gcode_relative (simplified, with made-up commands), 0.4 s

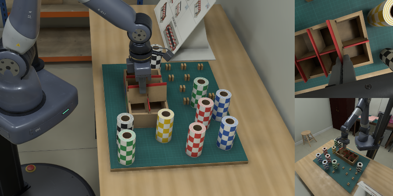R 378 238 987, 6 6 -100, 70 -72 0, 2. Base. Camera 1031 -662 1861, -44 63 -63, 79 61 6

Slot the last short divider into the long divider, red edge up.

G91 G1 X-0.5 Y-0.5 Z-5.4 A-2.3 B2.2 C0.0 S0.1
